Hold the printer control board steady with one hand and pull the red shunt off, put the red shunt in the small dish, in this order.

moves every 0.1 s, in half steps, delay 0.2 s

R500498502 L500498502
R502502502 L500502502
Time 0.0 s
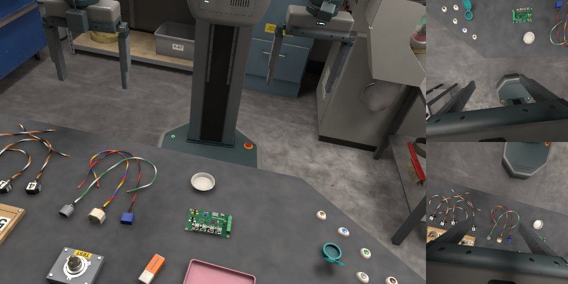C541 R446606413500600500600500492128e392551478 L562604424500600500400500508128e639547459

R502512502e505516497 L502512502e496516497
R502526502e505530497 L502528502e498532498
R500544502e505548497 L502544502e498548498
R500558502e503560496 L500558502e498560498
R500570502e503568496 L500568502e498568498
R500570502e503570496 L500572502e498570498
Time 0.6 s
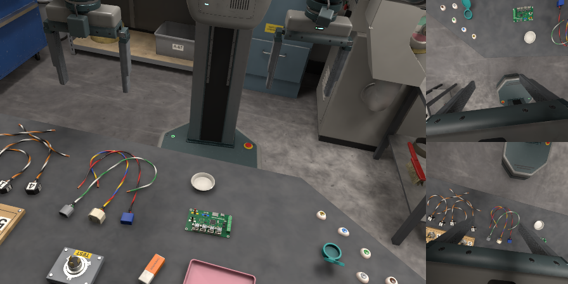C541 R446610413500600500600500492128e392556478 L562608424500600500400500508128e639553459

R502568502e503570496 L502570502e498570498
R502564502e503568496 L502564502e498568498
R502558502e503562496 L502558502e498564498
R500554502e503558496 L500554502e496560497
R500552502e505558497 L500554502e496558497
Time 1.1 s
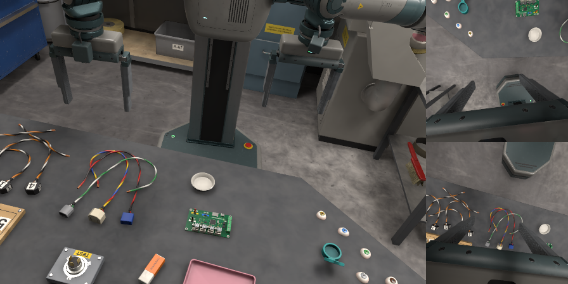C541 R446624413500600500600500492128e392569478 L562622424500600500400500508128e639566458

R500554502e505560497 L500556502e496560497
R500558502e505562497 L500558502e496562497
R502558502e505564497 L500558502e498564498
R502556502e505562497 L502556502e498562498
R502548502e505558497 L502548502e496556499
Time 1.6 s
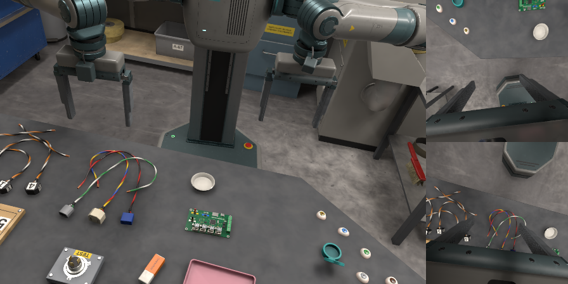C541 R446635413500600500600500492128e392580478 L562633424500600500400500508128e639577458

R500534502e505544497 L502534502e496544499
hold
hold
hold
hold
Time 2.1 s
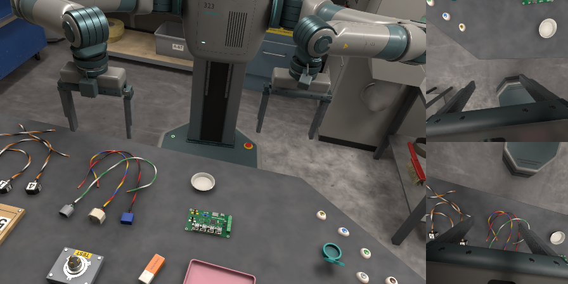C541 R446642413500600500600500492128e392587478 L562640424500600500400500508128e639584459

R502500502
L500500502
hold
R509498498500502500487 L495498495498502500494
R525496485502510500500 L482498476496510499500
R549494469502520500480 L467496451494520501495
R575490447504534499500 L446496420491534502500
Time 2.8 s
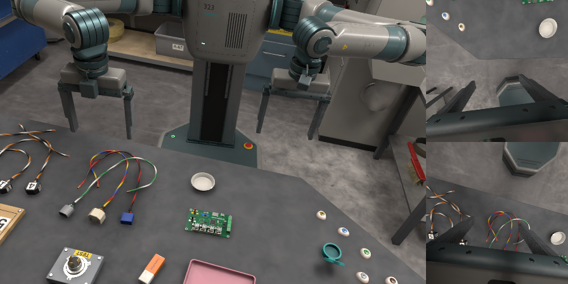C541 R446642413500600500600500492115e393587477 L562640424500600500400500508122e638584458

R596490433506544499487 L434496400489544504494
R608488425507550497500 L426498390487550504500
R608490425507552497487 L424498388485552505495e413508457
R605492429507552497500 L425498392485554505500e419508464
R598494433507554497487 L428500398484554507494
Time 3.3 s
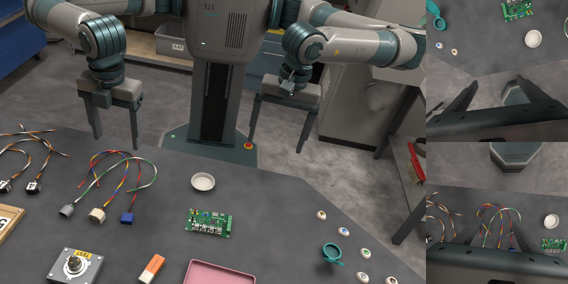C541 R461641402501600504595500468077e412586464 L551640408498600495405499532106e625585451

R596496437505554495500 L433502404484554507500
R589498440505554495487 L438504409484554509495
R582500445505554495500 L441506413486554510500
R577502448505554495488 L446508420486552510495
R572506453503554494500 L449510427488552512500
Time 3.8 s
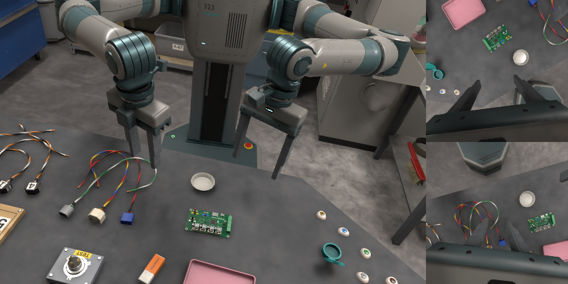C541 R480640388506599508578501437050e434585455 L538641389490599489422499563095e611588445

R566508456503552494487 L454510432488554512494
R559510460501552494500 L459514439488554512500
R554512466502552492487 L462516444489554514495
R547514468502554492500 L465516450491552515500
R542516473502554492500 L470518457491552515500e449526488
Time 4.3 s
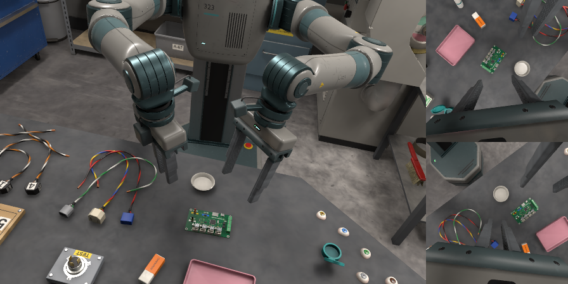C541 R492642379513599508552501414013e452587451 L529643375479597488449499586079e601593442

R537518477502554492500 L472520464493552515500e445522489
R530520481502554492500 L477522469493552513500
R525522487502554492500 L480524476495554515500
R518524491500552492503 L485526481495552513500
R511524494500548492500 L490524488497548514500
